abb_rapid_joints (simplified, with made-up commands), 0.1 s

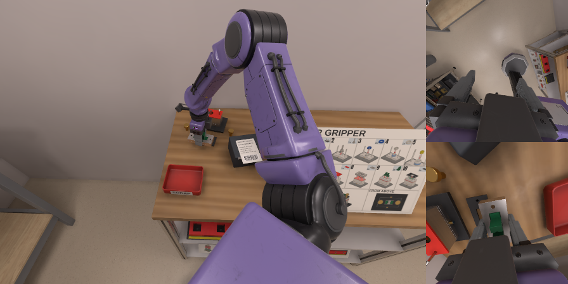R joints 133 28 -10 93 -8 -42 154, 487 -445 60, 0 0 -100, -42 91 0, 48. L joints 170 -8 -42 82 53 -118 1, 403 427 509, 0 0 -100, 0 -100 0, 94. Torso joints 807. Base. Head -50 49. Camera 100 -60 670, 41 -50 -76, -77 -64 0
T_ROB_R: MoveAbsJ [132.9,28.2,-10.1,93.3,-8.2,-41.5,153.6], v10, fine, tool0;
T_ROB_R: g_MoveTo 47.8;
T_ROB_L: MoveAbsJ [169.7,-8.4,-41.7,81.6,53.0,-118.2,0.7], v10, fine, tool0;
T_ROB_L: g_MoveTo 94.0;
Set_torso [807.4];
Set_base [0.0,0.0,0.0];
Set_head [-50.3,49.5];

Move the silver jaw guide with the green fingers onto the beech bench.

T_ROB_R: MoveAbsJ [131.1,23.9,-10.2,99.0,-6.4,-33.9,152.3], v300, fine, tool0;
T_ROB_R: g_MoveTo 38.0;
T_ROB_L: MoveAbsJ [169.9,-8.6,-41.7,81.9,53.0,-118.1,0.5], v20, fine, tool0;
Set_head [-50.2,49.5];
